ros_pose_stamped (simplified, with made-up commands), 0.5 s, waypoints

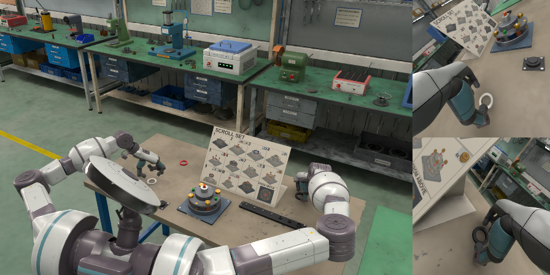R 887 -515 13, 2 1 -100, 95 31 2, 35, tips 23 20 140, 23 96 141, 8 54 93. L 785 237 42, 0 -1 -100, -48 88 -1, 33, tips 23 -22 138, 23 -96 140, 8 -55 93. Base. Camera -525 -457 1104, 83 25 -50, 29 -96 0
right_pose: {position: {x: 0.8869, y: -0.5151, z: 0.0127}, orientation: {x: 0.587, y: 0.809, z: 0.008, w: 0.005}}
right_gripper: {position: 0.0348}
right_thumb: {thumb_x: 0.0228, thumb_y: 0.0201, thumb_z: 0.1397}
right_index: {index_x: 0.0230, index_y: 0.0965, index_z: 0.1415}
right_middle: {middle_x: 0.0081, middle_y: 0.0541, middle_z: 0.0932}
left_pose: {position: {x: 0.7847, y: 0.2375, z: 0.0419}, orientation: {x: -0.249, y: 0.969, z: -0.007, w: 0.000}}
left_gripper: {position: 0.0332}
left_thumb: {thumb_x: 0.0234, thumb_y: -0.0215, thumb_z: 0.1379}
left_index: {index_x: 0.0233, index_y: -0.0956, index_z: 0.1397}
left_middle: {middle_x: 0.0082, middle_y: -0.0546, middle_z: 0.0926}
base: {forward: 0.0000, left: 0.0000, turn_left: 0.000}

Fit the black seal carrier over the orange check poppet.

right_pose: {position: {x: 0.8872, y: -0.5151, z: 0.0056}, orientation: {x: 0.587, y: 0.809, z: 0.008, w: 0.005}}
right_gripper: {position: 0.0319}
right_thumb: {thumb_x: 0.0236, thumb_y: 0.0231, thumb_z: 0.1335}
right_index: {index_x: 0.0240, index_y: 0.0935, index_z: 0.1355}
right_middle: {middle_x: 0.0082, middle_y: 0.0545, middle_z: 0.0938}
left_pose: {position: {x: 0.7847, y: 0.2374, z: 0.0420}, orientation: {x: -0.249, y: 0.969, z: -0.008, w: 0.000}}
left_thumb: {thumb_x: 0.0235, thumb_y: -0.0214, thumb_z: 0.1379}
left_index: {index_x: 0.0232, index_y: -0.0957, index_z: 0.1394}
left_middle: {middle_x: 0.0080, middle_y: -0.0547, middle_z: 0.0925}
base: {forward: -0.0001, left: 0.0001, turn_left: 0.000}
